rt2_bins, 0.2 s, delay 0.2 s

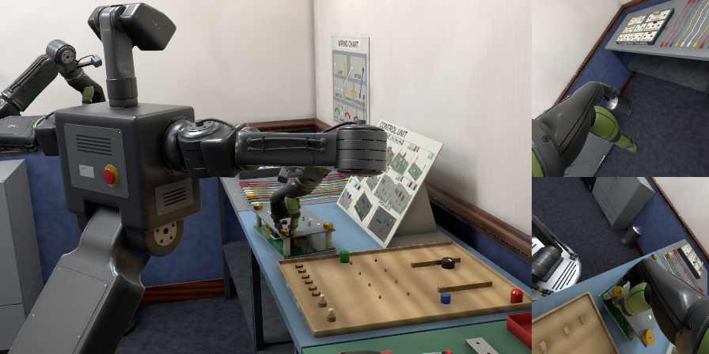R 307 -208 80, 0 0 -100, 13 99 0, 8, tips 13 31 124, 15 63 124, 7 44 63, -10 43 56, -22 42 51. L 299 500 322, 0 0 -100, -94 -35 0, 96, tips 15 12 123, 21 -106 124, 4 -106 125, -13 -107 122, -28 -104 102. Base. Camera -821 -1066 579, 75 61 -25, 62 -78 -5

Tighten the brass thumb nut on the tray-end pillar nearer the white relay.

0 128 128 129 129 129 116 255 128 128 128 128 128 128 128 128 128 128 128 128 128 128 128 128 128 128 128 128 128 0 128 128 128 128 128 128 128 128 128 128 128 128 128 128 128 128 128 128
